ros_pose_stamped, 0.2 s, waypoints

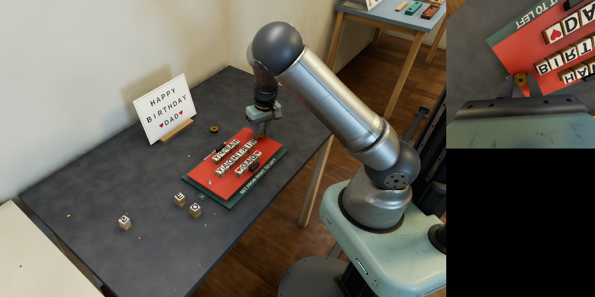R 152 -422 34, 0 -1 -100, 100 9 0, 29. Base. Camera 594 367 786, -26 -69 -68, -93 36 0
pose: {position: {x: 0.1520, y: -0.4220, z: 0.0344}, orientation: {x: 0.673, y: 0.739, z: -0.002, w: 0.003}}
gripper: {position: 0.0288}
base: {forward: 0.0000, left: 0.0000, turn_left: 0.000}

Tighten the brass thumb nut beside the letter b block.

pose: {position: {x: 0.1512, y: -0.4213, z: 0.0345}, orientation: {x: 0.673, y: 0.739, z: -0.002, w: 0.003}}
gripper: {position: 0.0432}
base: {forward: -0.0001, left: -0.0001, turn_left: 0.000}
